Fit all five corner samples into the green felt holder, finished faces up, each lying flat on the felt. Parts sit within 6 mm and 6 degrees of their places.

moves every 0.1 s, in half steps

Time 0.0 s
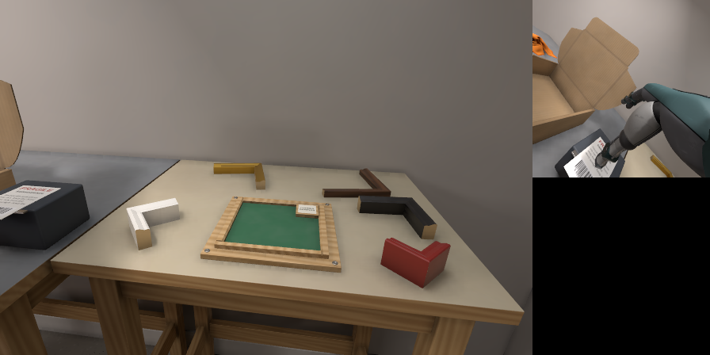C521 R391527353482588545475452584096t515488623i521606624m504606625e401411336

hold
Rm500498500
Ri498500500m500481499
Ri496500500m500456485
Ri495500500m501446462
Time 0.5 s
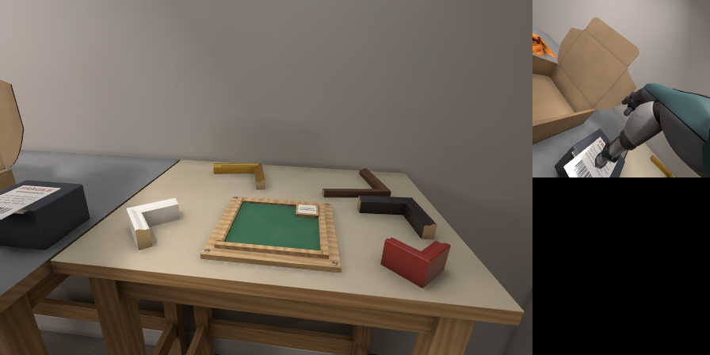C521 R391527353482588545475452584085t515488623i518605624m504571616e401411336

Rm502461457
Ri498500500m502484470
Rm501496488
Rm500499494
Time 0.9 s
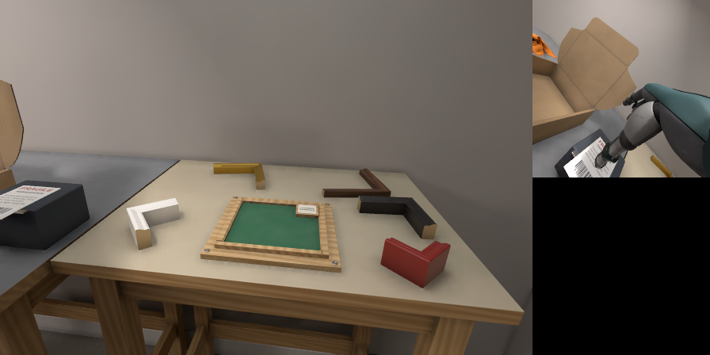C521 R391527353482588545476452584072t515488623i516605624m506544578e401411336

Rt500501500i500499500m500500496
R511496510500502496500t500512501i500489501m500500497
R527490525500506491500t500513501i500487501
R548486544502510484500t500514501i500486501
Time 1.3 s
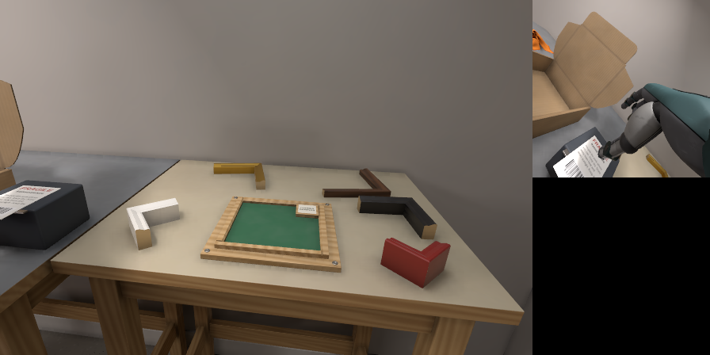C521 R393526356486588545475453585057t515498624i516595625m506544575e403409336

R567486562502512479500t500513500i500486500
R582488571500514476500t500513500i500487500
R591490575499514474500t500513500i500488500
R597492575497514475500t500511500i500495500
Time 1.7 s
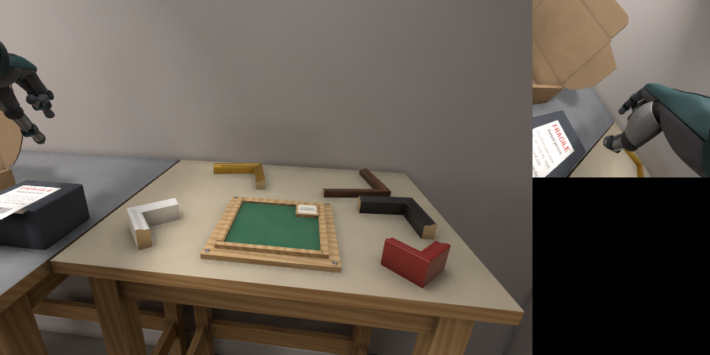C521 R412524371506589545476457587030t515515625i516577625m506544575e416401334

R601494573498514477500t500503500i500495500
R604496572496514477500t500502500
R605498569495512478500t500498500i499500500
R607498564495512478500t500504499i500496499m500500498
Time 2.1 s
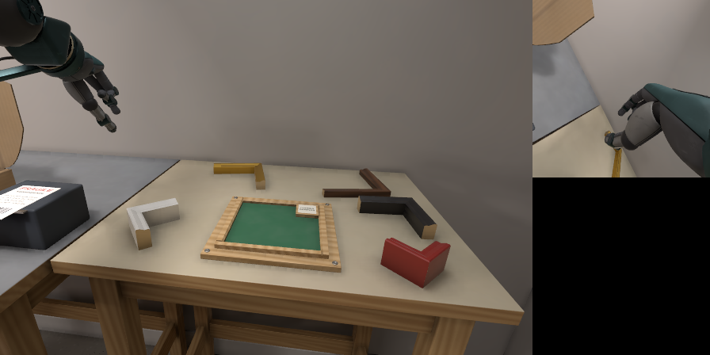C521 R434523385524588541478464591026t515518624i515575625m506544574e429398333

R609496558495512480500t500500499i499500500m500500499
R613498557494512481500t500504500i500496500m500500499
R614498554494512483500t500499500i500501500m500500501
R616500549493510484500t500504500i500496500m500500499
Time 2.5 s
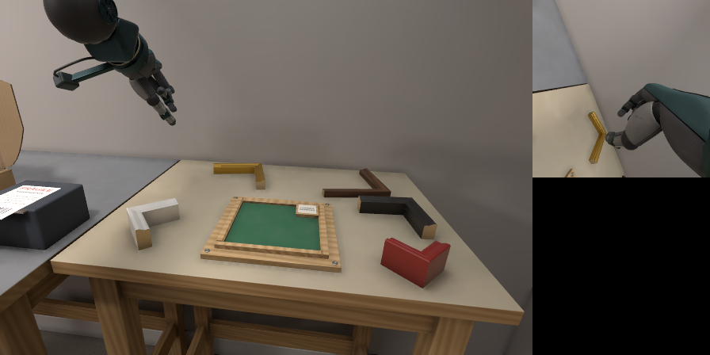C521 R454523395537586535480470593022t515520624i515572625m506544573e440398331

R616500544493510484500t500500501i500501500m500500501
R619500541493510484500
R620500538493510485500t500499500
R620500534492510486500
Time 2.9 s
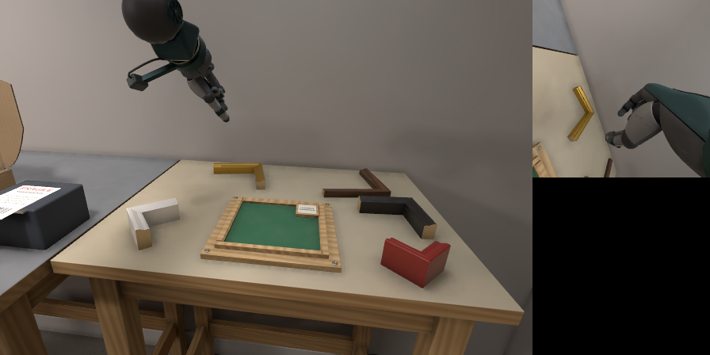C521 R479523403548583528484477596023t515521625i515573625m506544574e451401331

R621500529492508486500
R622500527492508488500
R622502522492508488500
R622500518491508489500
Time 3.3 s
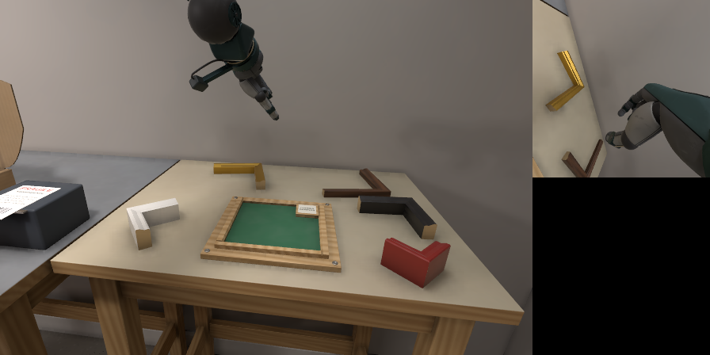C521 R507523409557580518489486598023t515521624i515573625m506544574e461407330

R623500515491508489500
R624502512491508491500
R624502508491508491500
R622502504491506491500
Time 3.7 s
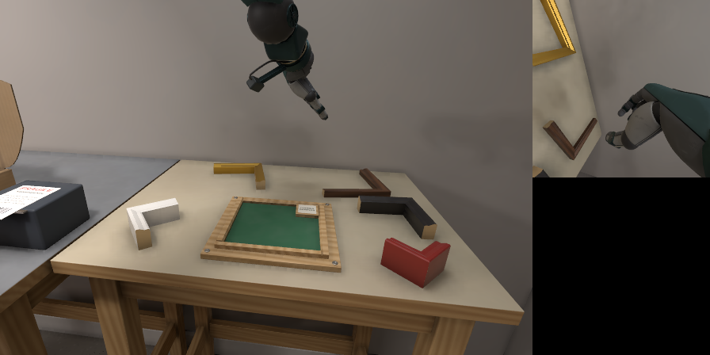C521 R530523410562577510493492599023t515521624i515573625m506544574e470415328

R623502502491506491500
R614502499494506492500
R595504497495506494500
R571504497496504495500
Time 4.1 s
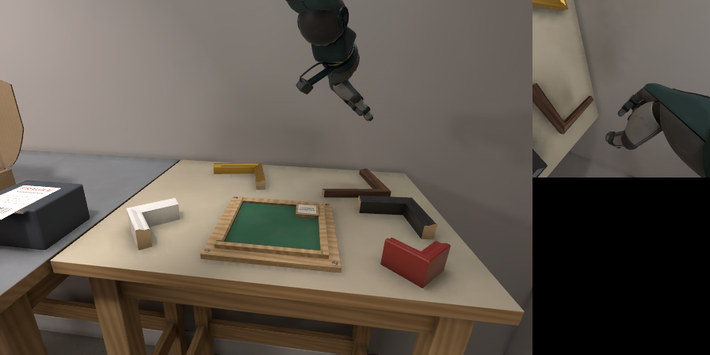C521 R555524409567574503497499600023t515521624i515573625m506544574e479427326

R551502497496502495500
R530500498
hold
R502500499
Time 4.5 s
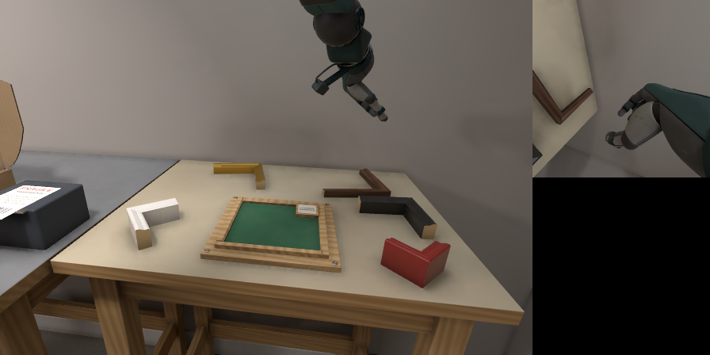C521 R561524409568573501498500600023t515521624i515573625m506544574e481432325

hold
hold
R500504500
R500514500e500514500
R500528500e500528500
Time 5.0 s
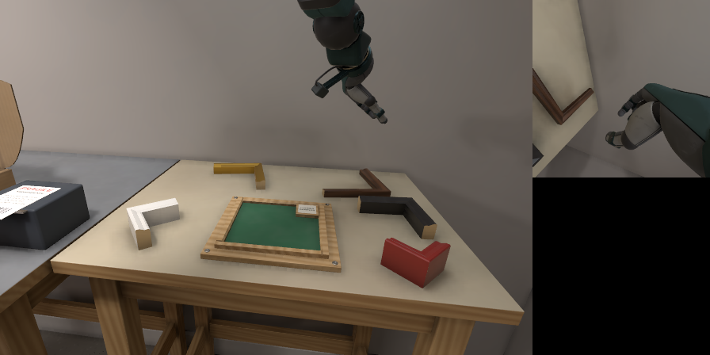C521 R561526409568573501498500600023t515521624i515573625m506544574e481433325

R500542500e500540500
R500548500e501546502
R500542500e500542500
R500540500e500542500
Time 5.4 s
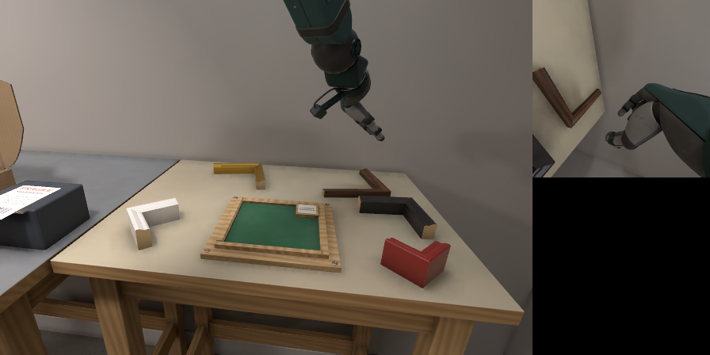C521 R561535409568573501498500600023t515521624i515573625m506544574e481442325

R500544500e500544500
R500540500e500540500
R500538500e500538500
R500540500e499540498
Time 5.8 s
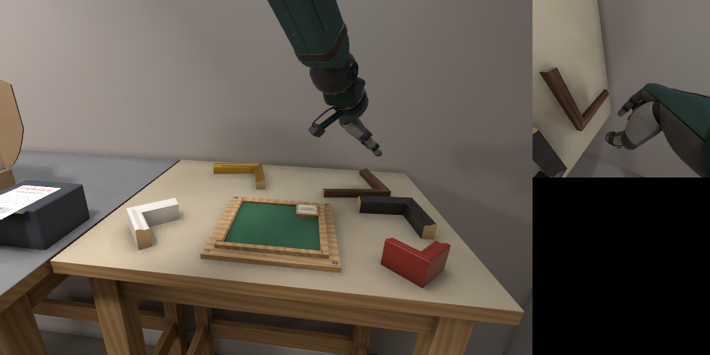C521 R561544409568573501498500600023t515521624i515573625m506544574e481450325

R500544500e500544500
R500542500e500542500
R500540500e500540500
R500538500e500538500
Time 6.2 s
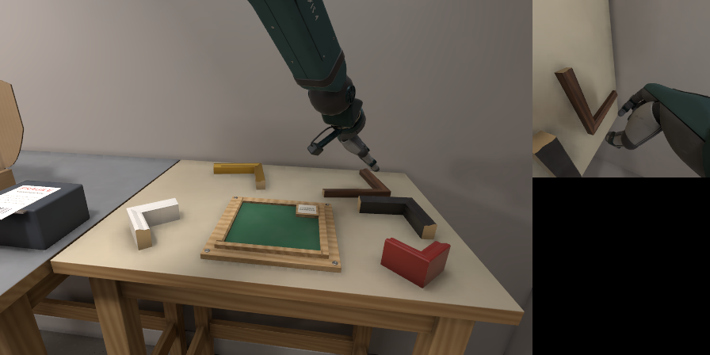C521 R561552409568573501498500600023t515521624i515573625m506544574e481459325

R500532500e500532500
R500530500e500530500
R500526500e499528498
R500518500e499522498
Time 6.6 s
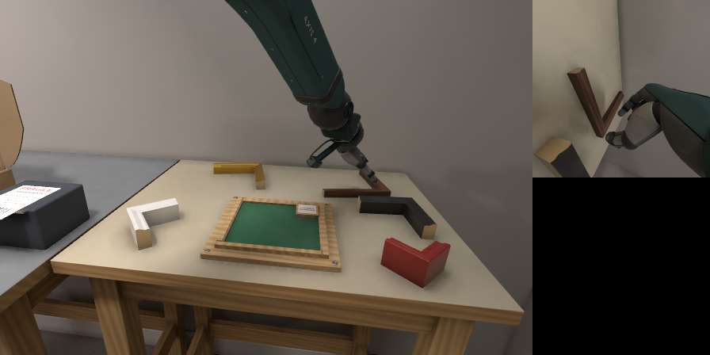C521 R561559409568573501498500600023t515521624i515573625m506544574e481466325

hold
hold
hold
hold
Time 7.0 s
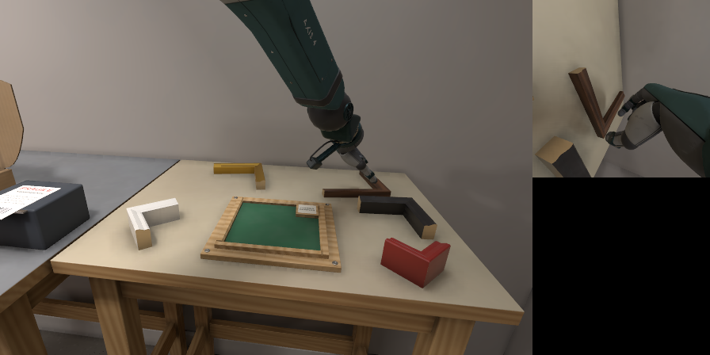C521 R561559409568573501498500600023t515521624i515573625m506544574e481467325

hold
R500510500
R500520500
R500530500501500497500
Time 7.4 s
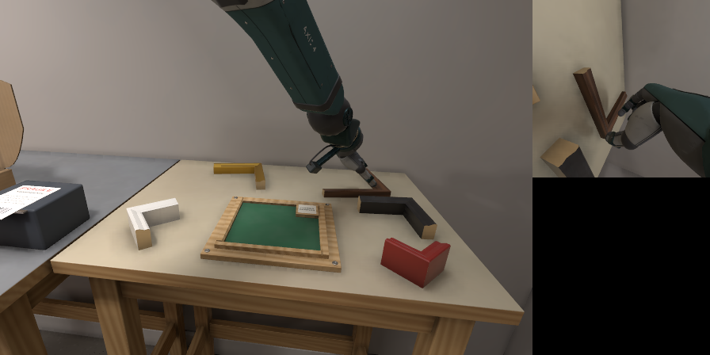C521 R561561409568573501498500600023t515521624i515573625m506544574e481468325

R501532502
R500532500501498497500
R501528502t500505500i500496500
R500524500
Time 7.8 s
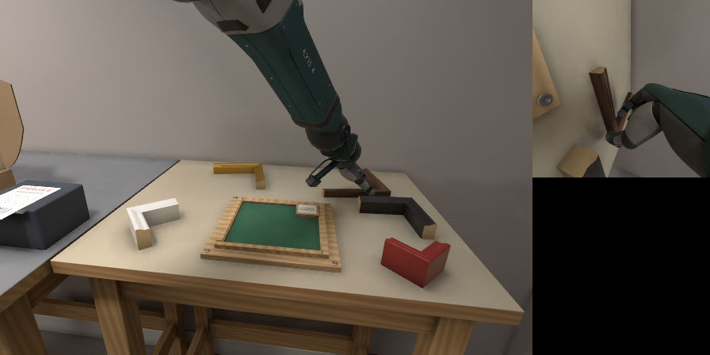C521 R561567409569572502497500600019t515523624i515571625m506544574e482474326

R498518501t500505500i500496500
Rt500504500i500496500
R501502502t500503500i500496500
Rt500504500i500496500
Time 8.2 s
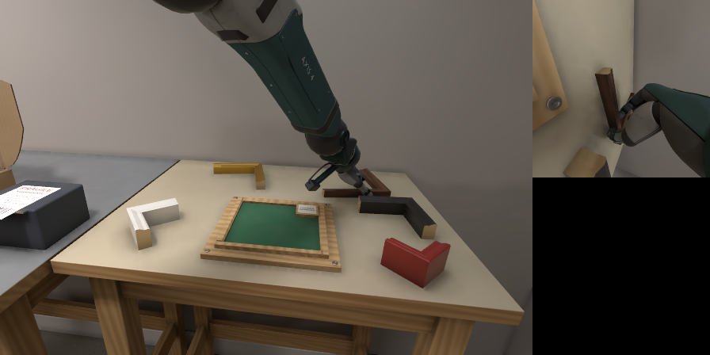C521 R561569409569572502497500600012t516528624i516567625m506544574e482476326

Rt500504500i500496500
Rt500504500i500496500
Rt500499500i500495500
Rt500502499i500497499
R497498499500506511500t500504499i500496499m500500497
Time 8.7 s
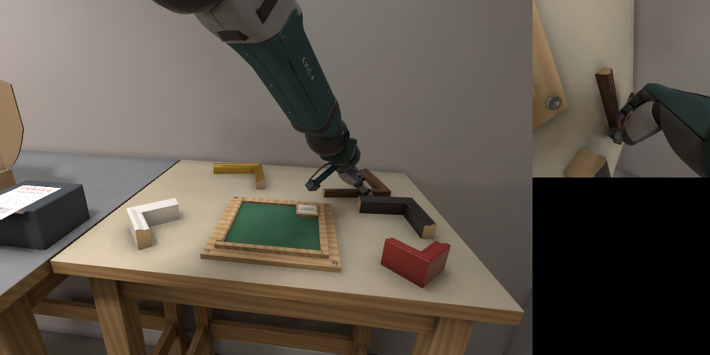C521 R561569409569572502497500600010t515529625i515563626m506544574e482476326

R495496498500514524500t500507499i500496499
R492496497500522535500m500500497
R489496496504530542500m500500497
R485496496507536545500t501505499m500500497
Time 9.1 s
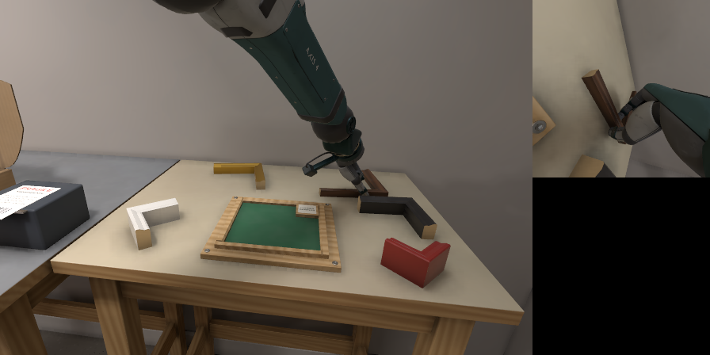C521 R559569409555583496509500600008t515530625i515563626m506544571e482477326

R483496497509540544500m500500497
R481496497510542542500
R479498498513544538500
R478498499516546536500
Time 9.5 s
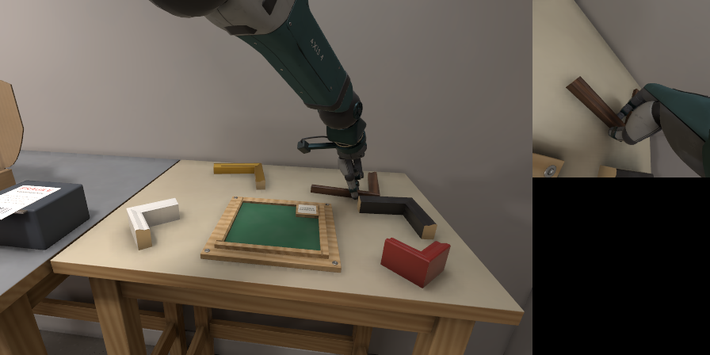C521 R554569408521597491541499591009t515530625i515564626m506544568e482477326

R477500502517548534500
R477500504521548532500
R476500504524548529500
R476500506525546526500
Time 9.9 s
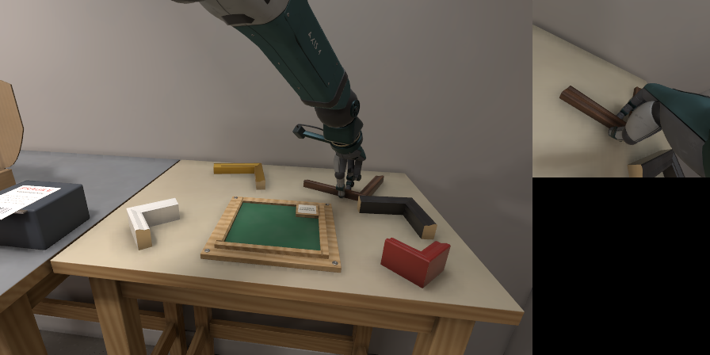C521 R548569409497600503570500572009t515530625i515564626m506544568e482473326

R476500506529546524500
R479502507532546523500
R480502509534544522500
R482502508533540520500
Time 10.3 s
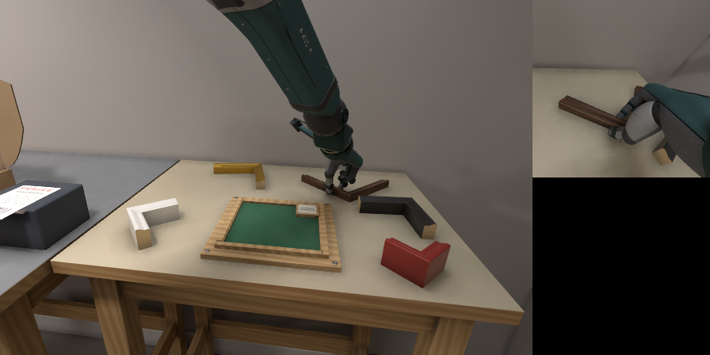C521 R544569411487596525587499549009t515530625i515564626m506544568e480468326

R484504507533534516500
R490504507529526511500
R492502506523518507500t501504499i501496499
R495502502512510503500t500501500i500499500
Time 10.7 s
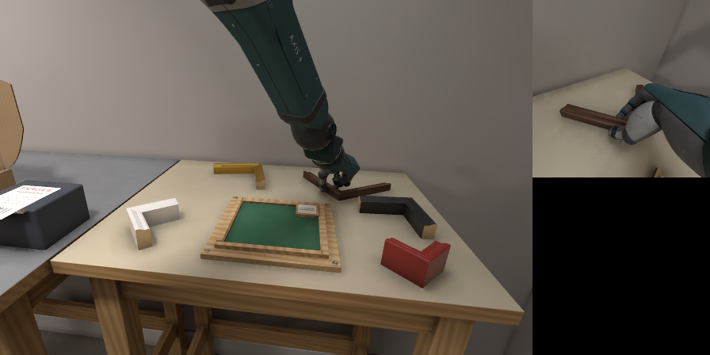C521 R541569414486586549596500528009t515530625i515564626m506544568e480467326

Rt500499500i500501500
Rt500497500i500503500
R500500500500500500500t500495500i500505500
Rt500490500i500508500m500500502
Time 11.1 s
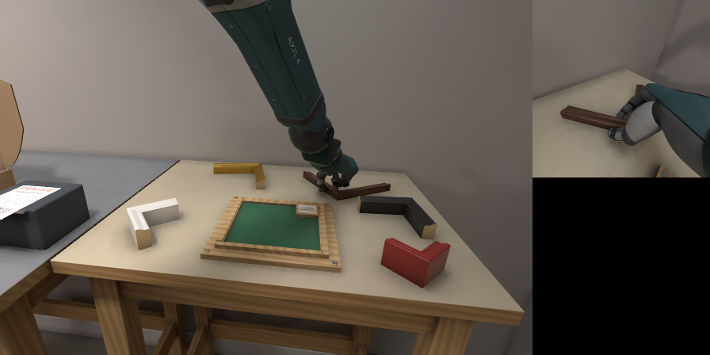C521 R540569414486584552597500526013t515528625i515567626m506544568e480467326

Rt500491500i500506500
Rt500495500i500503500m500500502
Rt500500499m500500502
Rt500502500m500500504
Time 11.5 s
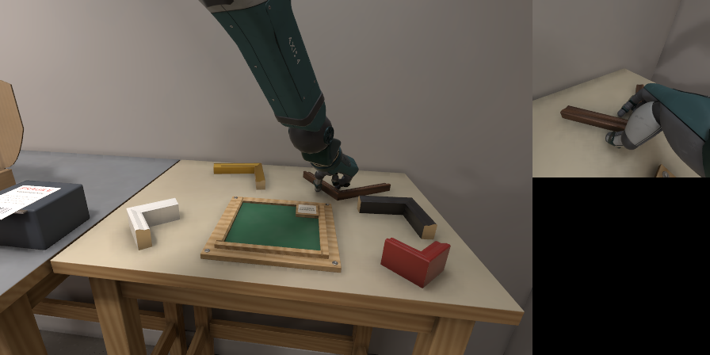C521 R540569414486584552597500526023t515521624i515573626m506544571e480467326

Ri500499499m500500502
Rm500500502
Rm500500502
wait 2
R503488501496494495500t500498500i500502501
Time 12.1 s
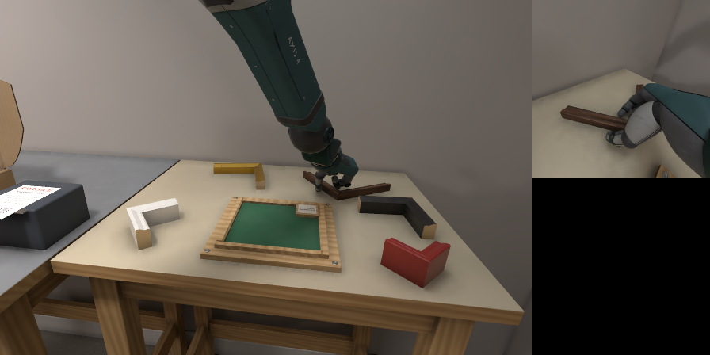C521 R540569414486584552597500526021t515522625i515572625m506544574e480467326

R504476500491486489500
R506468499485478481500
R508468499480470474500
R511472500474462468500
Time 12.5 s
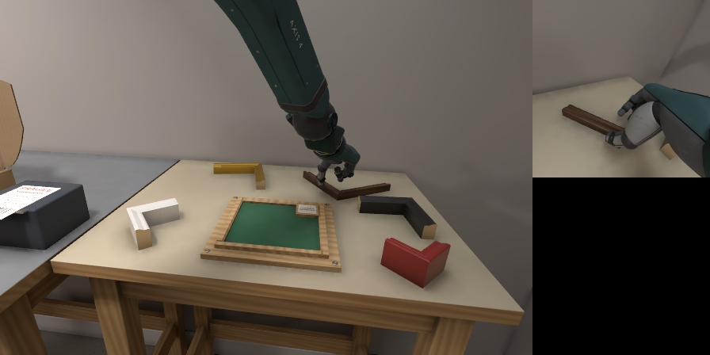C521 R542564413490591541591492540024t515520625i515574626m506544574e479463326

R511476500472458462500
R508482499471456460500
R508486499471456460500
R509492500469456461500
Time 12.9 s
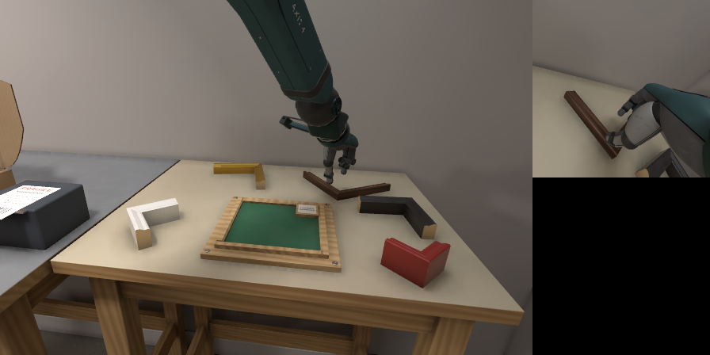C521 R545560412507598521570480568024t515520625i515574626m506544574e479460325

R508496499469456461500
R507498497469456461500
R507498497471456460500
R509502496471456460500
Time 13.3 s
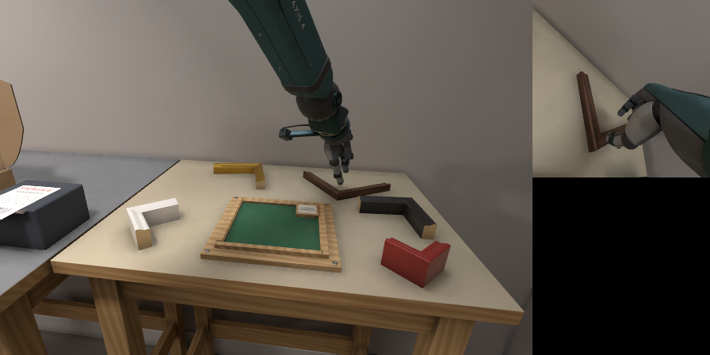C521 R547559411530595505539483590024t515520625i515574626m506544574e479461326

R509504496471456460500
R508506494469456461500
R508508494469458461500
R508508494474462466500
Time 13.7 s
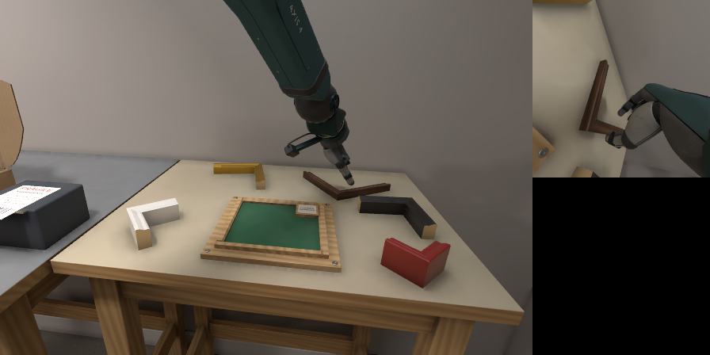C521 R550560410555584499506498600024t515520625i515574626m506544574e478462326

R506508495481470471500
R505506496486478478500
R503506497489484485500
hold
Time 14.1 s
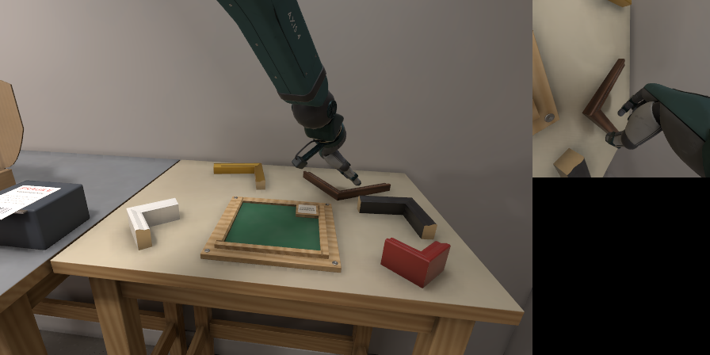C521 R551561409568573500489510599024t515520625i515574626m506544574e478463327

hold
R502500499500500500500
hold
R500502500
R500510500
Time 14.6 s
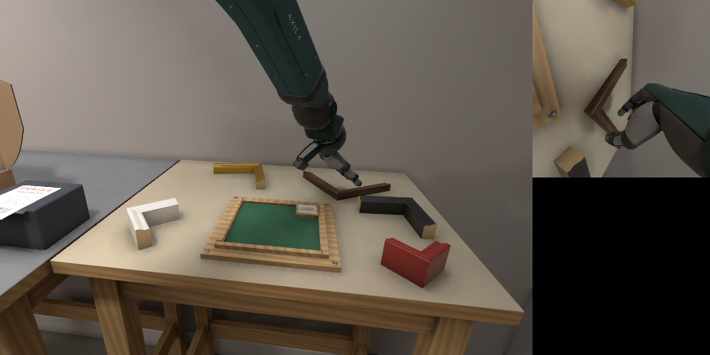C521 R552561409569573500488511599024t515520625i515574626m506544574e478463327

R499520498
R499528498
R500528500t500506500i500493500
R501522502
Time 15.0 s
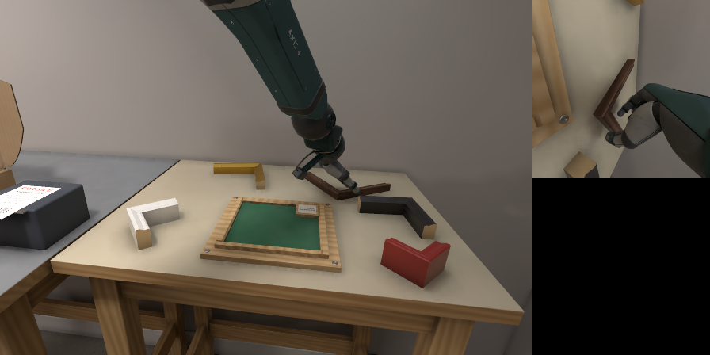C521 R552567409568573500488511599019t515523625i515570626m506544574e479467327

R500518500t500506500i500492499
Rt500505500i500492499
R500504500t500505500
Rt500505500i499500500
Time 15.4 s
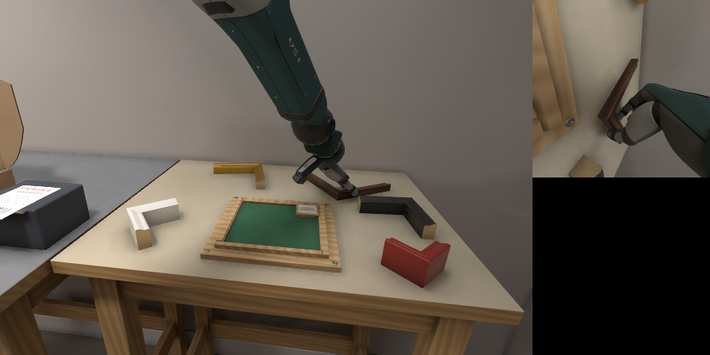C521 R552569409569573500488511599011t515527625i515564626m506544574e479469327

Rt500504499i500497499m500500499
Ri501495498m500500497
Rt500505499i501493499
Rm500500497
R497498499499504507500t501506499m500500497
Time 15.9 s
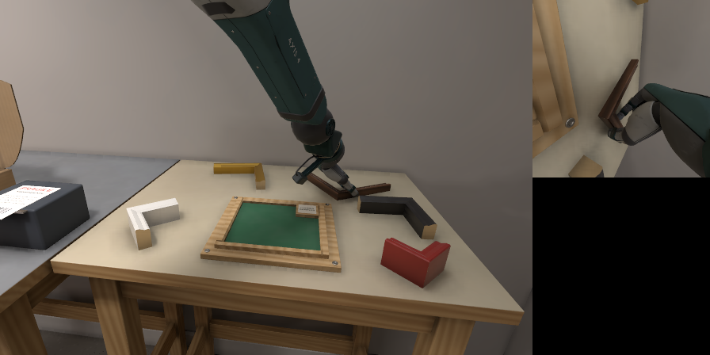C521 R552569409569573500488511599010t515528625i515563625m507544572e479469328

R498498501498510516500m500500497
R495498502498518525500
R493496503498522529500
R491496504499526531500
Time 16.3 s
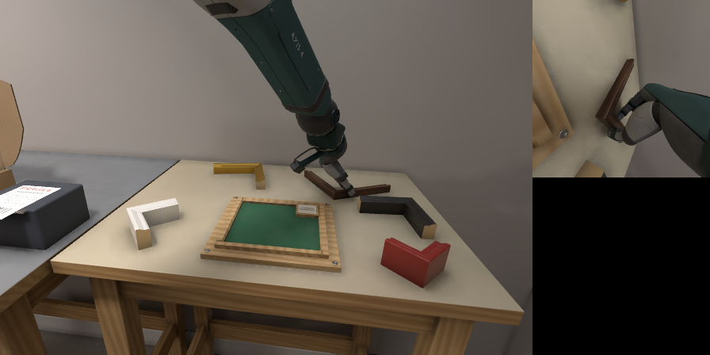C521 R550568409556582492497511599010t515528625i515563626m507544568e479470328

R492496506499528531500
R490498507501530530500
R488498508502530528500
R488498508504530524500
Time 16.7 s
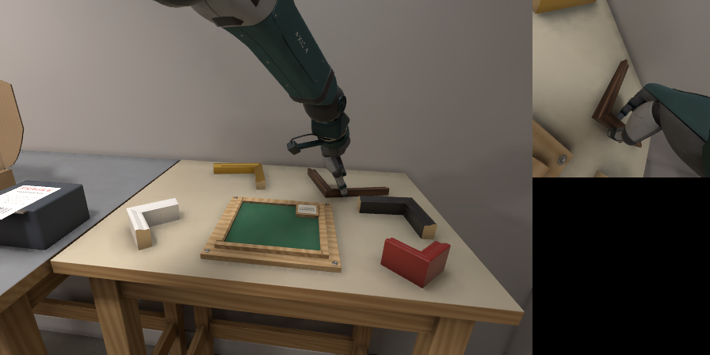C521 R547568410534593484515512598010t515528625i515563626m507544568e479475328

R490498507505528522500
R491500504504524518500
R493500503503518512500
hold
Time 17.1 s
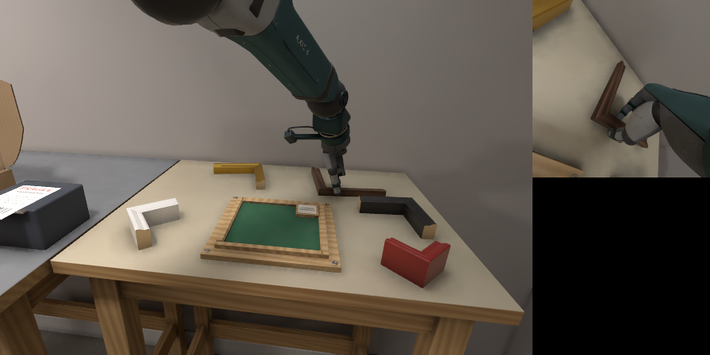C521 R545568411519597482531511595010t515528625i515563626m507544568e479479328

R501500502501502502500
R500500500
R500500500
Rt501508498i501494498m500500499
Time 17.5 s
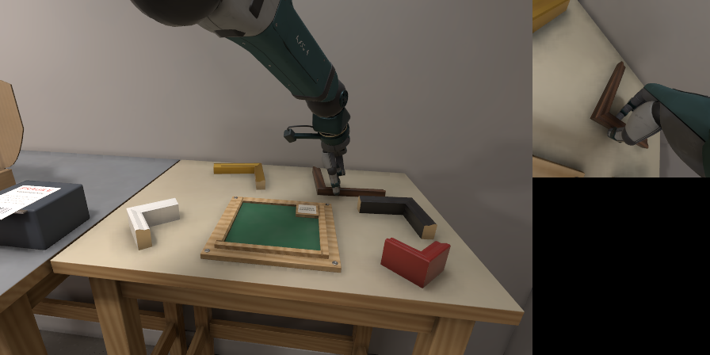C521 R544568411518597482532511594010t515528625i515563626m507544568e479479328

Rt501513496i502489496m500500498
R499498498t502517495i503484495m500500497
R495488494m500500497
R490476487i502484495
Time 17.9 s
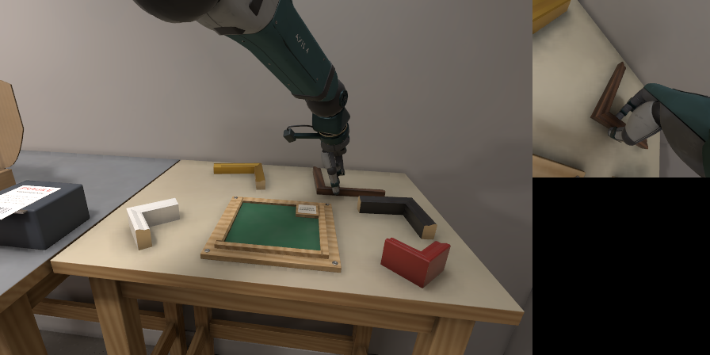C521 R544568411518597482531511594009t515529624i516562625m507544566e479477328

R480460474t501516495m500501498
R467452460502500499500
R449450440
R435456424502500499500
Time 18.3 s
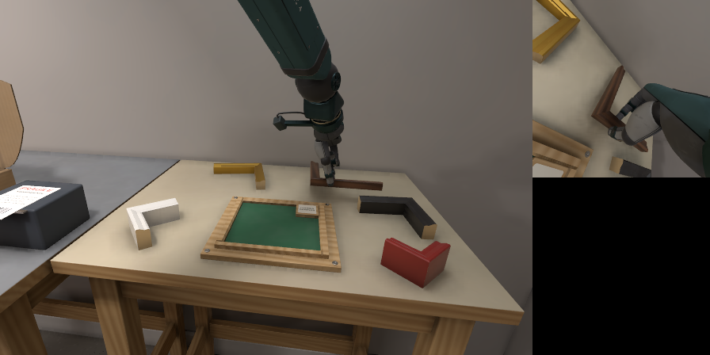C521 R537559403519597484532510594008t516530624i515562626m507545564e476455326

R429468416
R428480414502498499500
R428488412
R427494410500498500500
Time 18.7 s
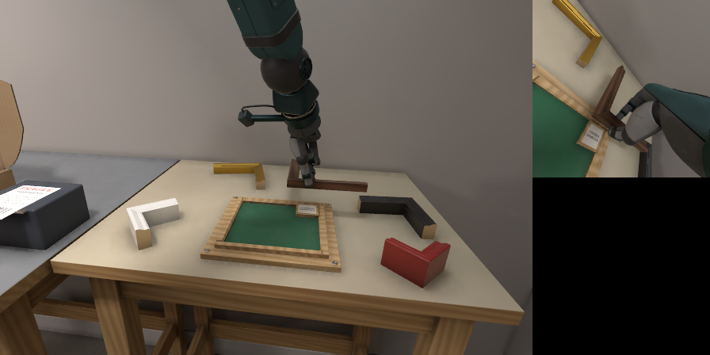C521 R524554388521597486531507595008t516530624i515562626m507545564e470434318

R427500410502500499500
R429504411502500499500
R433508414
R435514418500498500500
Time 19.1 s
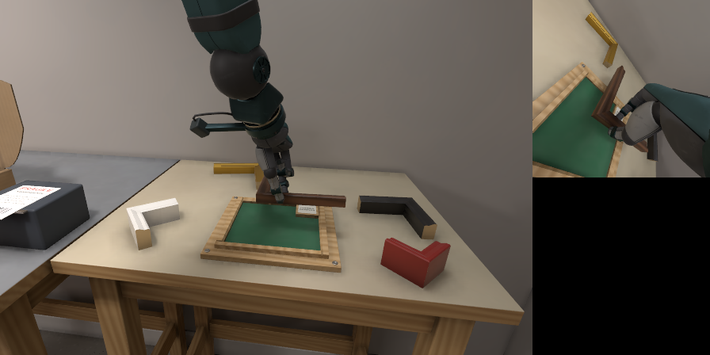C521 R509554370522597487531505595008t516530624i515562626m507545564e465423312

R444518429
R455520444502500499500
R469518461
R481516473500500500500
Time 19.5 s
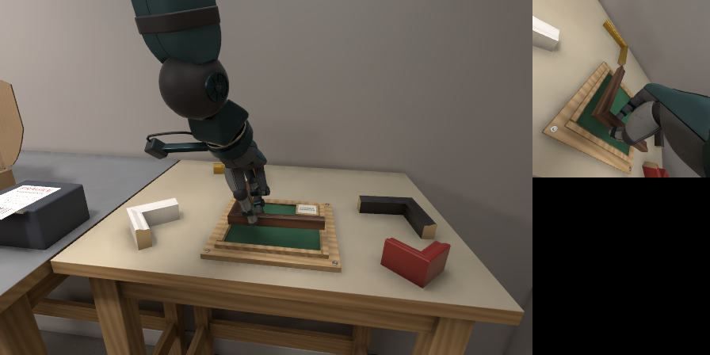C521 R497558356523597489530504595008t516530624i515562626m507545564e463421311

R492510488
hold
R500500500
hold
hold
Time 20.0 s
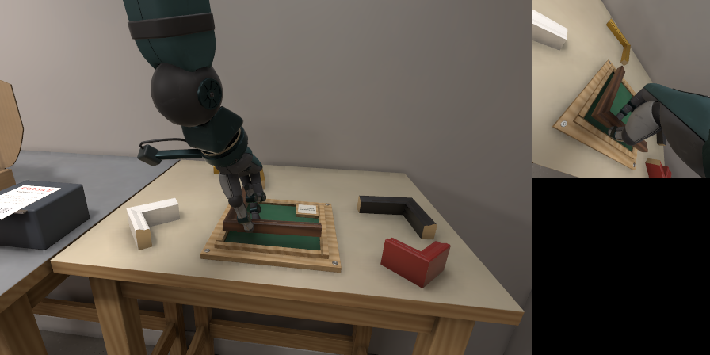C521 R496559354523597489530504595008t516530624i515562626m507545564e464422311

R500506500
R500514500
R499516498
R499514498
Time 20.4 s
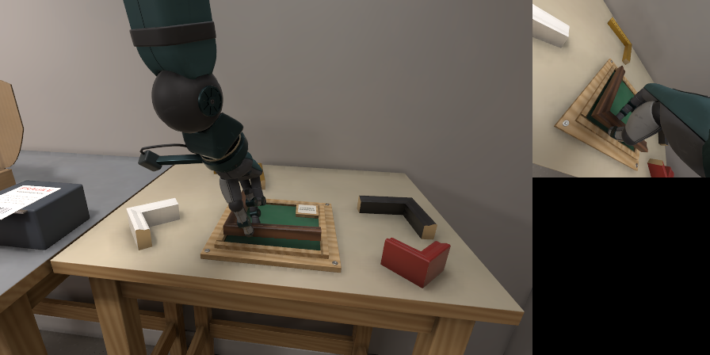C521 R496561354523597488530504595008t516530624i515562626m507545564e465423312

R499510498t500514496i503483494m500500499
hold
hold
hold
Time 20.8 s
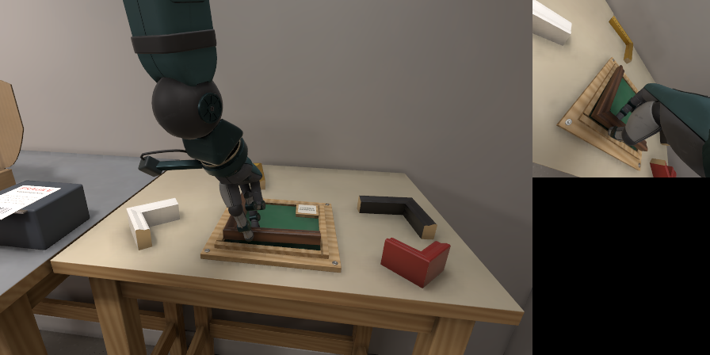C521 R496563354523597488530504595008t516530624i516562626m507545563e465424313

R503500501
R503502501
R502504499
R500508500
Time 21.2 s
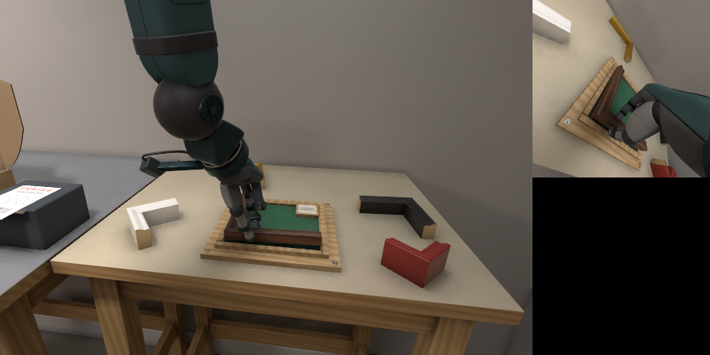C521 R496563354523597488530504595008t515530624i516562626m507545563e465425313

R501508502498500501500
R501506502497500503500
hold
R499502498498500501500
